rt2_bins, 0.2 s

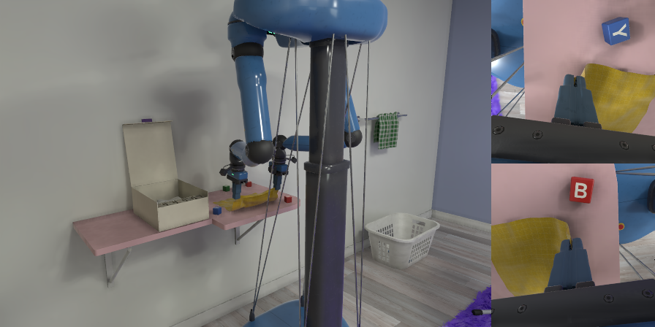R 275 -93 86, 10 0 -99, -99 1 -10, 2. L 281 147 87, 10 0 -100, 100 -1 10, 2. Base. Camera -951 1022 556, 78 -59 -21, -61 -80 -1

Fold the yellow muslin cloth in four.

0 139 126 134 128 128 128 255 139 128 134 129 127 127 255 128 128 128
